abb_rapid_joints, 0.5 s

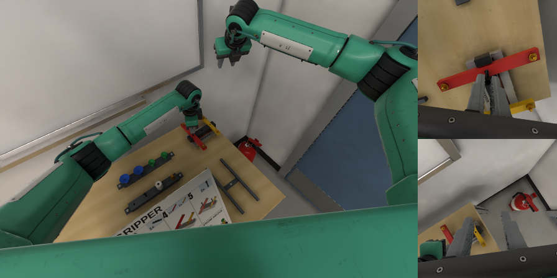R joints 84 30 -82 84 -114 76 45, 755 -138 325, 42 7 -90, 17 -99 0, 40. L joints 53 9 -64 72 -132 93 146, 639 12 89, 2 1 -100, 100 5 2, 9. Torso joints 803. Base. Camera 129 -8 742, 57 -6 -82, -10 -99 0
T_ROB_R: MoveAbsJ [84.1,30.5,-82.0,84.3,-113.6,75.9,45.0], vmax, fine, tool0;
T_ROB_R: g_MoveTo 39.8;
T_ROB_L: MoveAbsJ [53.2,9.3,-64.4,71.8,-131.5,92.9,145.5], vmax, fine, tool0;
T_ROB_L: g_MoveTo 8.5;
Set_torso [802.6];
Set_base [0.0,0.0,0.0];

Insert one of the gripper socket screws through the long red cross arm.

T_ROB_L: MoveAbsJ [52.6,8.9,-64.9,70.5,-132.0,91.5,145.1], vmax, fine, tool0;
T_ROB_L: g_MoveTo 0.0;
